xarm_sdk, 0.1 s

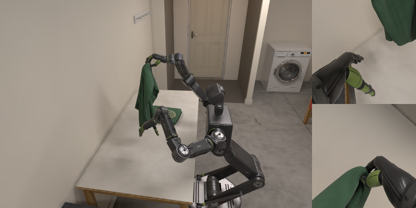R 535 -42 699, 77 9 -63, 64 -4 77, 4, tips 16 42 122, 15 63 126, 3 59 125, -13 53 122, -27 55 109. L 507 209 282, 0 0 -100, -100 0 0, 96, tips 15 12 123, 21 -106 124, 4 -106 125, -13 -107 122, -28 -104 102. Base. Camera 199 1387 1201, 18 -85 -49, -98 -17 -6
right.set_servo_cartesian([535.1, -41.8, 699.4, 129.6, -5.1, 92.8])
right.set_gripper_position(33)
right.move_thumb(16.4, 42.3, 122.3)
right.move_index(15.5, 62.6, 126.3)
right.move_middle(3.1, 59.5, 125.4)
right.move_ring(-12.7, 53.3, 122.1)
right.move_little(-27.3, 54.7, 109.2)
left.set_servo_cartesian([507.0, 209.4, 281.8, 179.8, -0.2, -90.0])
left.set_gripper_position(850)
left.move_thumb(15.1, 12.0, 123.1)
left.move_index(21.1, -105.6, 124.2)
left.move_middle(4.0, -106.2, 125.3)
left.move_ring(-12.5, -106.9, 121.5)
left.move_little(-28.1, -104.4, 102.2)
base.move(0.0, 0.0, 0.0)

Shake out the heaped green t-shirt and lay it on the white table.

right.set_servo_cartesian([535.8, -44.8, 699.4, 129.5, -5.3, 92.7])
right.set_gripper_position(0)
right.move_thumb(19.8, 71.0, 106.8)
right.move_index(19.5, 38.1, 116.6)
right.move_middle(4.2, 48.4, 120.4)
right.move_ring(-12.6, 53.1, 121.7)
left.set_servo_cartesian([507.2, 207.7, 282.1, 179.8, -0.1, -90.0])
base.move(2.1, 15.1, -0.9)
